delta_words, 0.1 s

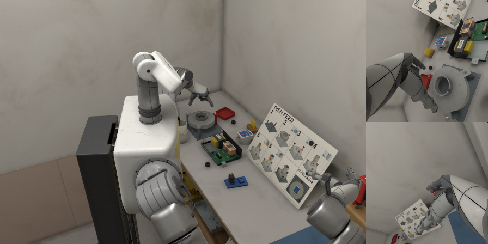R 410 730 805, -10 24 97, 99 12 7, 104, tips 9 -10 133, 25 112 135, 7 113 135, -11 113 131. L 60 1006 1679, 5 96 26, -99 2 11, 73, tips 9 10 133, 17 -112 134, 7 -47 81, -11 -43 71. Base. Camera 1165, -2 55 83, 100 4 0

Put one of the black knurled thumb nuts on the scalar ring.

R right 0 tipaway 0 L up 15 open 1t500500500i500499501m500500499r500500500 B500500500
